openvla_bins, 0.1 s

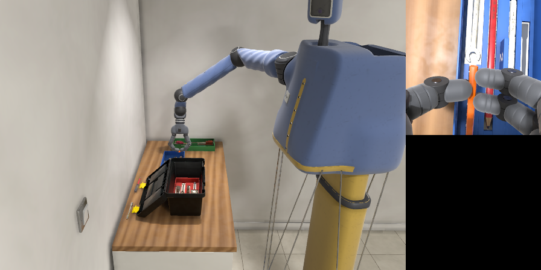R -148 105 2238, -2 100 3, -100 -2 2, 2, tips 0 -13 159, 15 11 160, -15 11 160. Base. Camera 1061, 1 -92 -39

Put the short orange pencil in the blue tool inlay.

128 128 128 128 128 128 0 128 128 128 128 128 128 128 128 128 128 128 128
